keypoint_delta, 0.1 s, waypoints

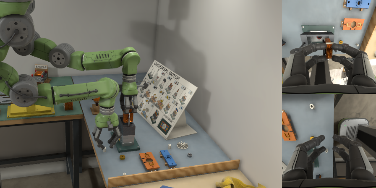R -94 793 1216, 0 100 0, -96 0 -29, 20, tips 18 -18 146, 18 18 147, -18 18 146, -18 -18 146. L -9 726 1377, 4 99 -13, 29 -14 -95, 10, tips 18 13 129, 18 -13 130, -18 -14 130, -18 15 131. Base. Camera 1703, 3 42 91, 100 -7 0

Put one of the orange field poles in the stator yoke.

R500500500495500499503499502t500500500i500500499m500500499r500501500 L501512501497502509503499489t500493497i500517489m500518489r500480487 B500500500
